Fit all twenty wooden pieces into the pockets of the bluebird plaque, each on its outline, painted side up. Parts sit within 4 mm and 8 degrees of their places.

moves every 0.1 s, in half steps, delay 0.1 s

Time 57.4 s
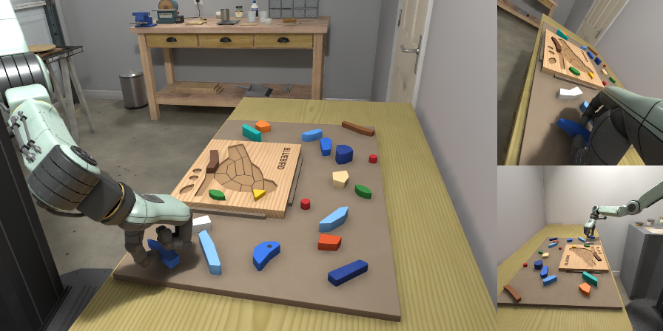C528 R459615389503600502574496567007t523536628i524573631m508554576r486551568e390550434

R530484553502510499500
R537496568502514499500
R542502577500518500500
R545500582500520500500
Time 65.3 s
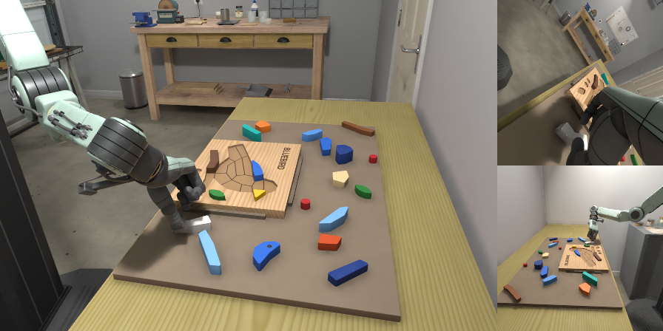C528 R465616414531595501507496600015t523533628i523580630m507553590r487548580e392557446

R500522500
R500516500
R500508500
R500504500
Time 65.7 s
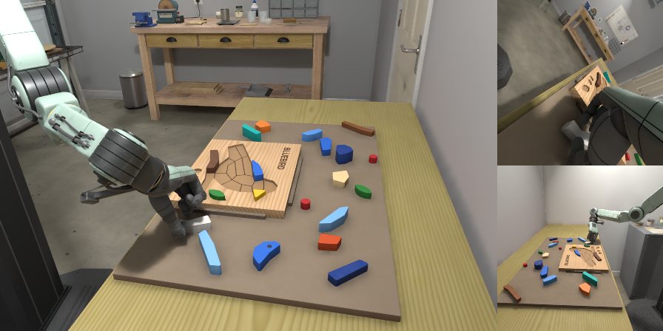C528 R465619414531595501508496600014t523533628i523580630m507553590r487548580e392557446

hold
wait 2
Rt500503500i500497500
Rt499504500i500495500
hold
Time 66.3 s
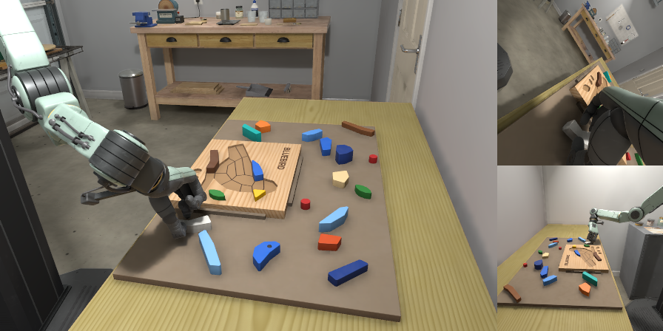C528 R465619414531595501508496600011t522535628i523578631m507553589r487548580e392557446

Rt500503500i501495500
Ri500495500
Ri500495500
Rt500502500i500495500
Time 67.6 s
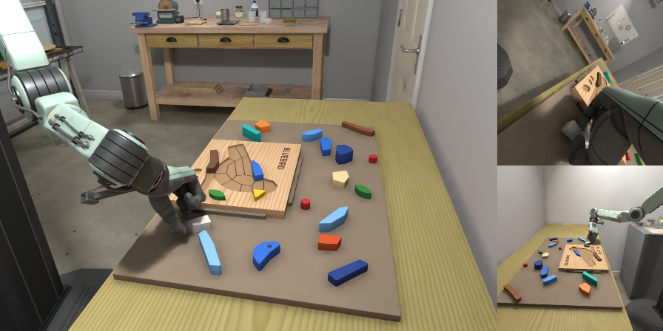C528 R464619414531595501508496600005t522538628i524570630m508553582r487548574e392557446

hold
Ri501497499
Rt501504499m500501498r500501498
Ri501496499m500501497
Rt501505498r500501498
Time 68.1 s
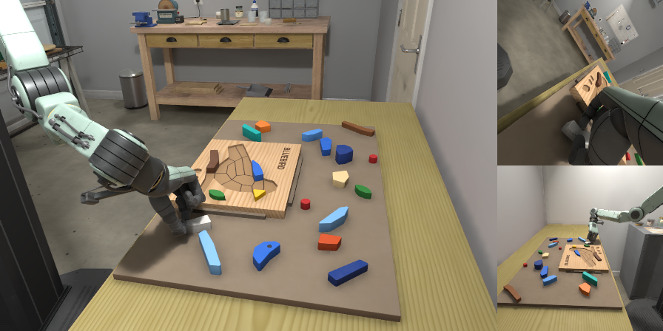C528 R465619414531595501508496600005t522538628i525570630m508553579r487550570e392557446

Rt501506498i500495498m500500498r500501498
hold
Rt501507498i501494498r500501499
R500496500
R500488500
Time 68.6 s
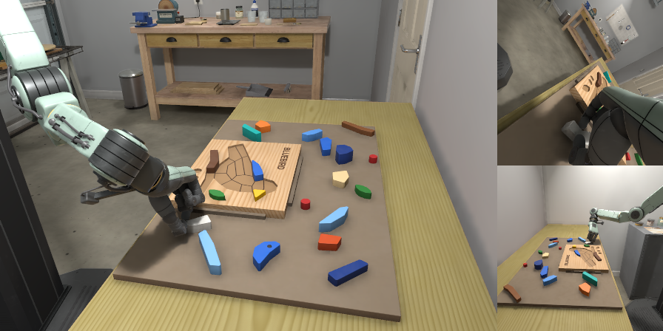C528 R464619414531595501508496600005t522538629i524570631m508554576r486551568e392557446

R503476501t501506498i500495498
R501462504500502500500t501504498i500497498
R501458508500508500500t501503498i500497499m500500502r500500501
R503466516500514500500t501504498r500499502
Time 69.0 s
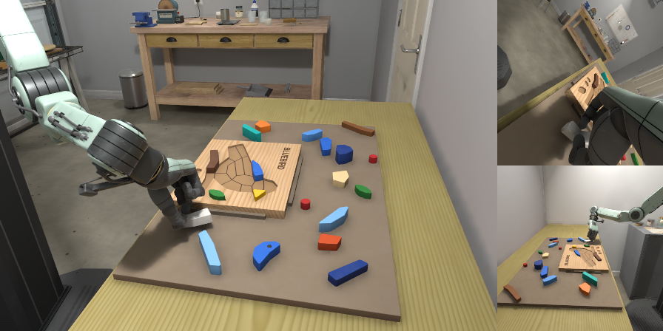C528 R465613415531595500509497600004t522538629i524570631m508554576r486551568e391559448

R508480525500520500500i501497498
R510494530500528500500t501505498i501496498
R510498537502532499500t501504498m500500499r500500499
R509500541502534499500i500497498r500500499
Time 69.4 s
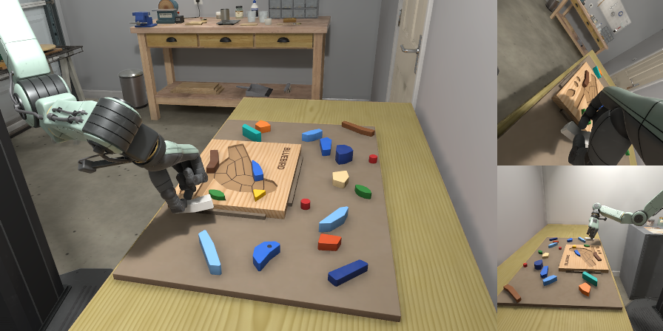C528 R466609420530595494527497596004t523538629i524570631m508554578r487550570e386566455

R510500543499536498500t500503499i500497499m500500501r500500501
R510500543499538498500
R512500542502538499500m500499502
R511500541500538500500t501504498i501496498
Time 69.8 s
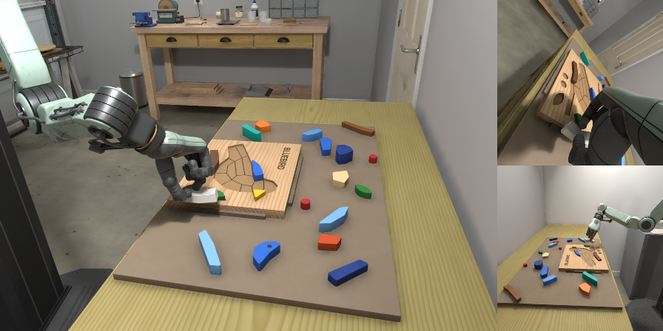C528 R468609429528595486553497585004t522538629i524570631m508554579r487550570e378573467

R512500542499538498500t501505498m500500499r500500499
R512500542499538498500i501495497m500501498r500501498
R512500542500536500500t501506497m500501497
R512500542500536500500t501507497i501494497r500501498
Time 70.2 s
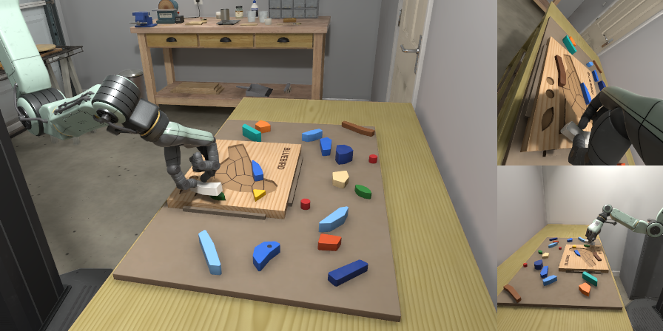C528 R471609438522595479576497565004t523538629i524570631m508554578r486551569e372578478

R511502541499538498500
R511502541499538498500m500500499
R512500542501536497500
R512498542501536497500
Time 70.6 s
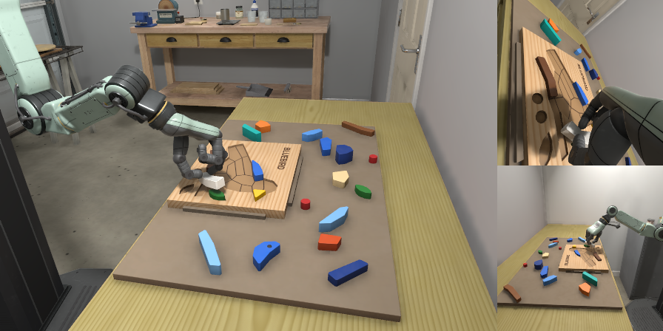C528 R473609447515595473591497541004t523538629i524570631m508554576r486552568e366580486

R512500542500538500500
R514500542500538500500
R514500542500536500500
R513500540500536500500
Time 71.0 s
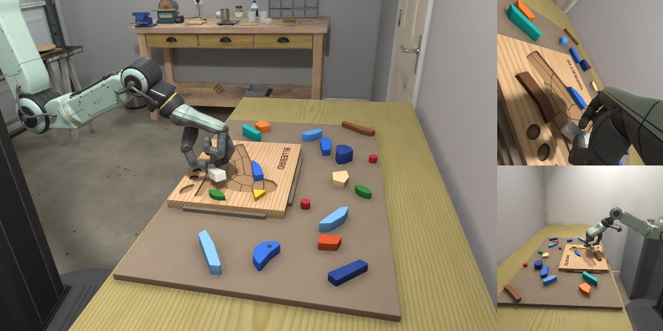C528 R475609457507595470599496513004t523538629i524570631m508554576r486552568e364581491

R513500540499538498500
R513500540499538498500
R513500540500538500500
R513500540500538500500
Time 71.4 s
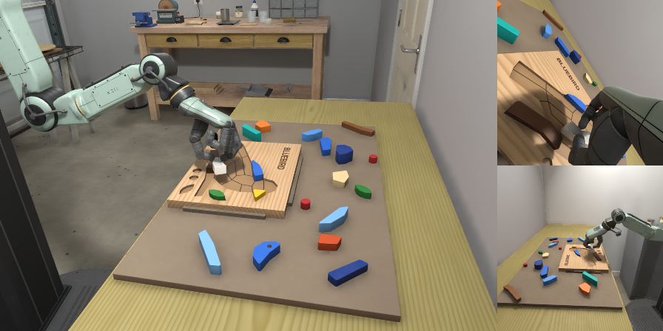C528 R478609465499595469599496484004t523538629i524570631m508554576r486552568e367581494

R513500540500536500500
R512500536501534502500
R510500530500528500500
R508500525500522500500
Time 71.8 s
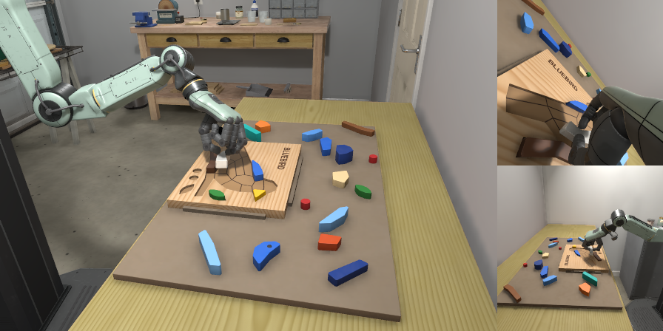C528 R480609474491595470590496458004t523539629i524570631m508554576r486552568e374579497

R504500520500518500500
R502502512500512500500
R502504508503506501500t501505498i501495498
Ri501496498
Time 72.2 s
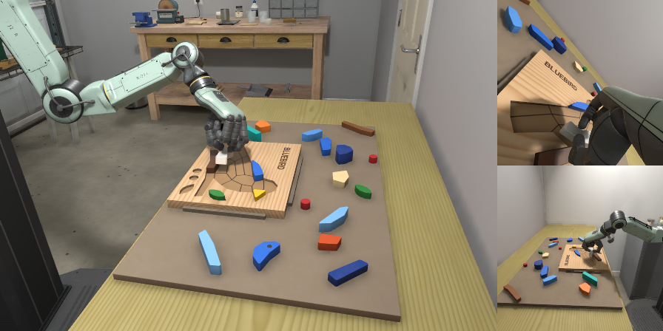C528 R481610477487595472585496447004t523539629i524570631m508554576r486552568e378578499

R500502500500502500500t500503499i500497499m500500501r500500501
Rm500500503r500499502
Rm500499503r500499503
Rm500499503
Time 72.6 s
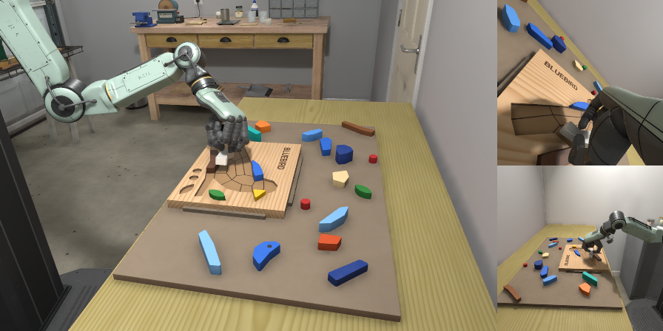C528 R481610478487595472584496446004t523539629i524570631m508554578r486551569e378578499

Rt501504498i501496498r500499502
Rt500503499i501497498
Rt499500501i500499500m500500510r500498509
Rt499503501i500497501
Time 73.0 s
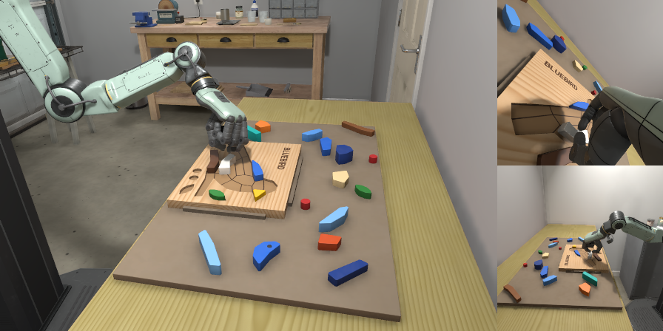C528 R481610478487595472584496446000t523543627i525566629m508553580r487550571e378578499

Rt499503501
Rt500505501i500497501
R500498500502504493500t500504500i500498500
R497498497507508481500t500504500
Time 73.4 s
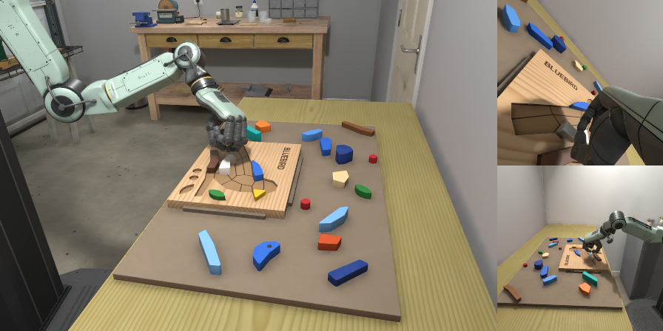C528 R481610478487595473584496446000t522546629i525564631m508553589r487548580e377578499

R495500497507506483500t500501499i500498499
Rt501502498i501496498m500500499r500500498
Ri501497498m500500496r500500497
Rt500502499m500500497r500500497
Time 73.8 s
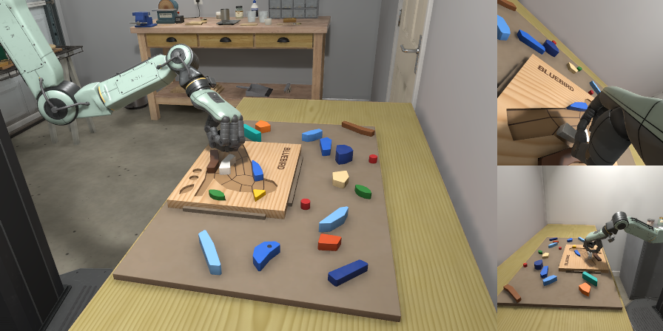C528 R480610478495597476581490443000t522547628i525562631m508553589r487549579e374579498

R500502500502496499500t500499500i500501500
R499500498502492499500t500492501i499509501m500500501r500500501
R498500494504486499500t500486501i498517500m500500503r500500503
R500500494508480498500t500486502i498517500
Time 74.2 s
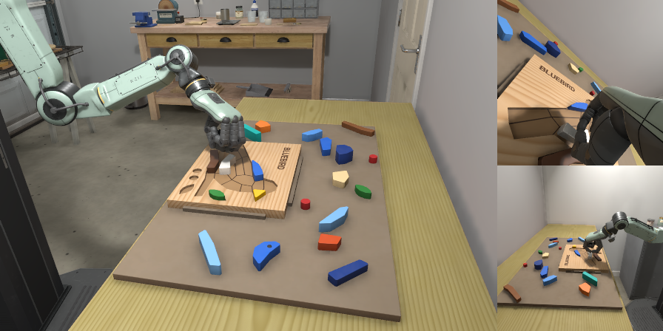C528 R481610477496597477584491446000t522543629i525567631m508553587r487548577e372579498

R501502491511474496500t500490502
R501500489511468496500t500496500i499504500
R500500487512466498500t500499499
R500500487515466500500
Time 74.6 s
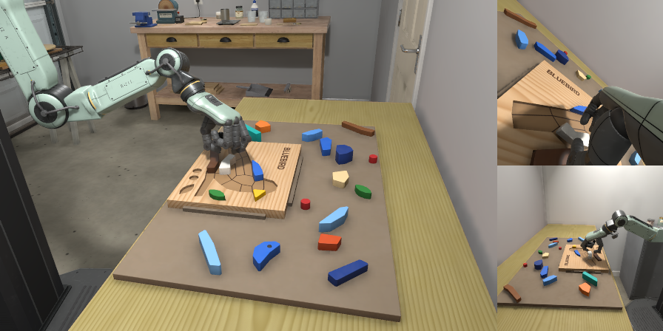C528 R481610476502599485593493465016t522531630i523581631m508553589r487549579e368580495

R501500489513468500500t500500499
R503500491511470501500
R503500491511474501500
R502500493508480499500
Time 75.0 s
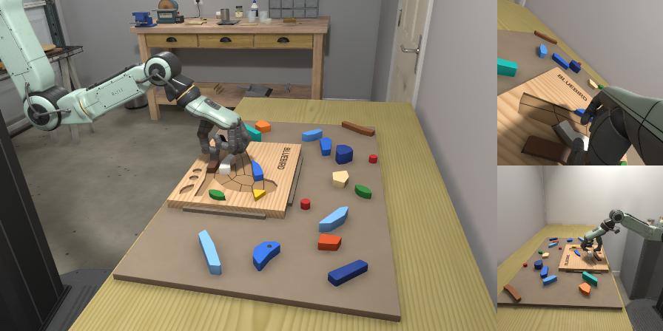C528 R482610474504600495599495488016t522532629i523581631m508553589r487549579e369580491

R501500496506486500500
R499500496504490501500
R499500498503494501500
hold
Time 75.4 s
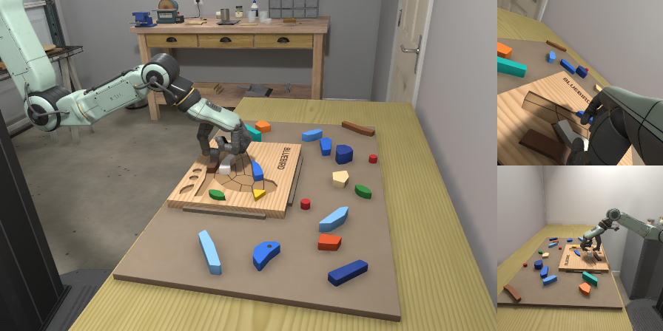C528 R482611473504600499600496498016t522532629i523581631m508553589r487549579e370580490

hold
R500508500
R499514498500498500500
R499520498
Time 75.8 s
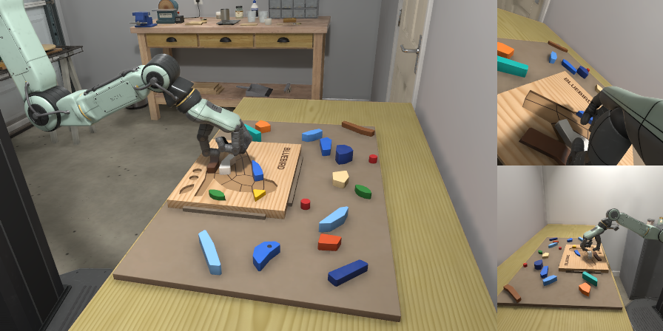C528 R482612473504600500600496499016t522532629i523581631m508553589r487549579e370580490

R500522500
R500516500
R498510501
hold
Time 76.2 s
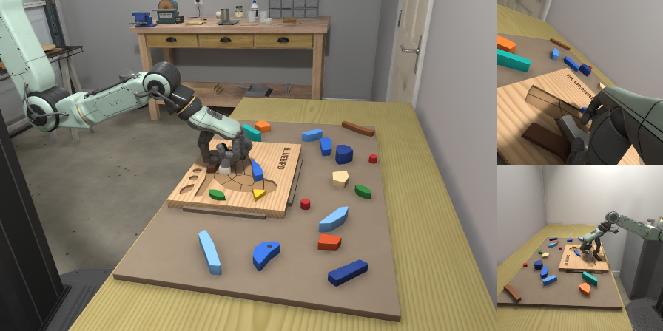C528 R482615473504600500600496500016t522532629i523581631m508553589r487549579e369580490

hold
hold
Rt500503501i500496500
Rt500505501i501495500
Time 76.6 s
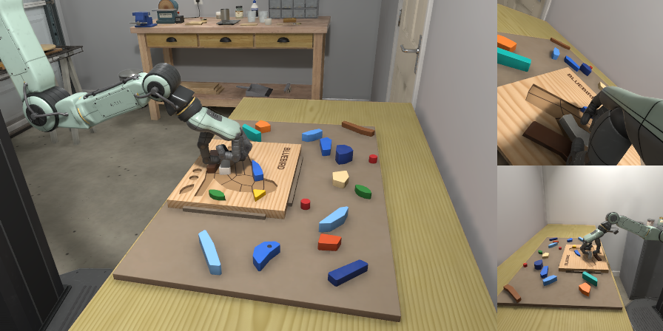C528 R482616473504600500600496499015t522532628i523580631m508553589r487549579e369580490

Rt500504500i501495500
Rt500503500i501495500
Ri500495500
Rt500501500i500495500
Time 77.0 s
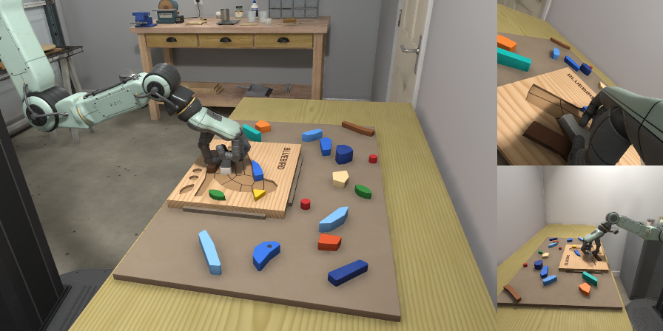C528 R482616473504600500600496499007t522536629i524574631m508553589r487549579e369580490

Rt500498499i500499499
Rt500501498i500498498m500500499r500500499
Rt501504498i501496497m500500496r500500496
Rt501505498
Rt501506498i501494498m500500496r500500496
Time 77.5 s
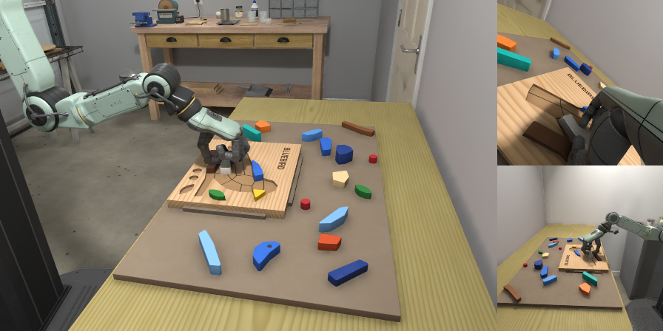C528 R482616473504600500600496499008t522536628i524573630m508553587r487549577e369580490

Rm500500496r500500497
Rm500500496r500500497
Rt500505498m500500496r500501497
hold
